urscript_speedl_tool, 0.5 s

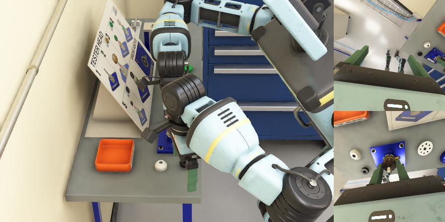R -13 1022 1264, 0 100 0, 0 0 100, 36. L 14 880 926, 0 100 0, -24 0 97, 110. Base. Camera 1091, -2 61 79, 100 3 0

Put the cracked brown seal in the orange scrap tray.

speedl(in_tool([0.000, -0.001, -0.064, 0.00, 0.00, 0.00]), a=5) # right
rq_move(195) # right
speedl(in_tool([0.000, 0.000, 0.000, 0.00, 0.00, 0.00]), a=5) # left
rq_move(0) # left
set_base([0.000, 0.000, 0.000])
